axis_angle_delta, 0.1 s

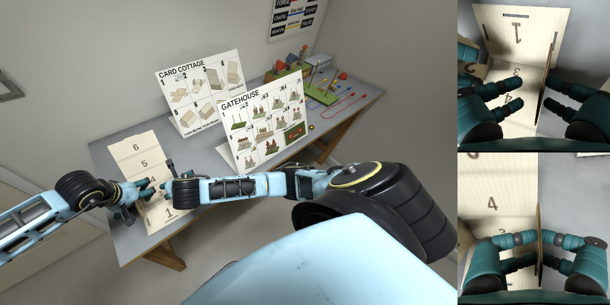R 467 -68 56, 65 0 -76, -4 -100 -3, 0, tips 19 -1 107, 19 13 107, -19 13 105, -19 -1 105. L 474 52 69, 21 -27 -94, 2 96 -27, 28, tips 19 22 109, 19 -22 109, -19 -22 109, -19 23 110. Base. Camera 115 -44 611, 51 -36 -78, -58 -81 0

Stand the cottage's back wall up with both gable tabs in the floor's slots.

right position: -1.1 0.0 -0.5; rotation: -0.06 -1.00 0.00 12.1; thumb: 0.0 0.5 -0.4; index: 0.0 -0.7 -0.6; middle: 0.0 -0.6 -0.3; ring: 0.0 0.4 -0.2
left position: -1.4 0.0 -0.6; rotation: -0.15 -0.99 0.00 2.2; gripper: 2.8; thumb: 0.0 0.0 0.0; index: 0.0 -0.1 0.0; middle: 0.0 -0.1 0.0; ring: 0.0 0.0 0.0
base: 0.0 0.0 0.0
